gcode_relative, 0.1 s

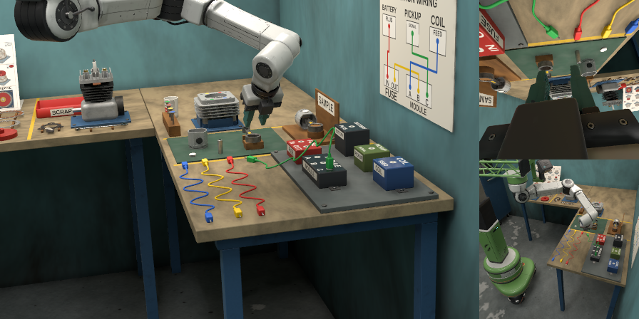R 828 92 134, 1 64 -77, -100 2 0, 32. Base. Camera 144 -1731 631, 32 90 -30, 94 -34 -5

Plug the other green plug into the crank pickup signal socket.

G91 G1 X0.8 Y1.3 Z-1.6 A-0.2 B0.0 C0.8 S31.6
